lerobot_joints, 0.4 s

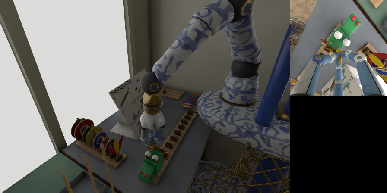R joints -82 41 -21 99 19 44 35, 256 440 153, 1 -1 -100, 96 29 1, 4, tips 0 -7 145, 10 6 146, -9 6 145. Torso joints 573. Base. Camera -22 799 592, 58 -67 -46, -77 -63 -4
{"j1.pos": -82.3, "j2.pos": 40.8, "j3.pos": -21.5, "j4.pos": 99.3, "j5.pos": 19.0, "j6.pos": 43.7, "j7.pos": 34.9, "grip.pos": 3, "thumb_x.pos": 0.0, "thumb_y.pos": -7.4, "thumb_z.pos": 145.0, "index_x.pos": 10.3, "index_y.pos": 6.0, "index_z.pos": 145.9, "middle_x.pos": -9.4, "middle_y.pos": 5.8, "middle_z.pos": 145.2, "t1.pos": 572.6, "forward.pos": 0.0, "left.pos": 0.0, "turn_left.pos": 0.0}

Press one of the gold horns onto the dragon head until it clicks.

{"j1.pos": -81.5, "j2.pos": 40.1, "j3.pos": -19.7, "j4.pos": 104.0, "j5.pos": 20.9, "j6.pos": 36.0, "j7.pos": 33.0, "grip.pos": 30, "thumb_x.pos": 0.0, "thumb_y.pos": 21.6, "thumb_z.pos": 123.0, "index_x.pos": -29.7, "index_y.pos": -16.0, "index_z.pos": 102.9, "middle_x.pos": 29.6, "middle_y.pos": -12.2, "middle_z.pos": 106.2, "t1.pos": 572.6, "forward.pos": 0.0, "left.pos": 0.0, "turn_left.pos": 0.0}
